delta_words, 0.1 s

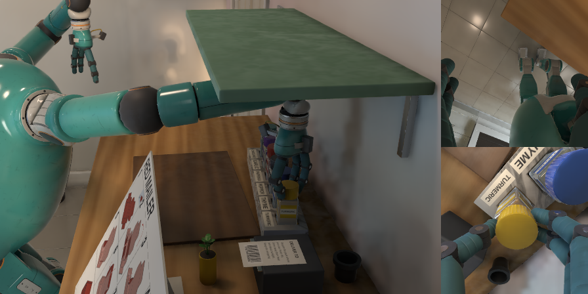R 145 500 931, -1 100 2, 65 0 76, 33, tips 0 -24 145, 12 25 146, -12 26 146. L -445 422 1592, 0 100 1, 61 1 -80, 126, tips 0 75 145, 12 -74 147, -12 -74 147. Base. Camera 617, 0 40 92, 100 0 0

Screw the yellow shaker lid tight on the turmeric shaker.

R up 3 tipaway 0 close 13t500503499i500498500m500498500 L right 0 B500500500
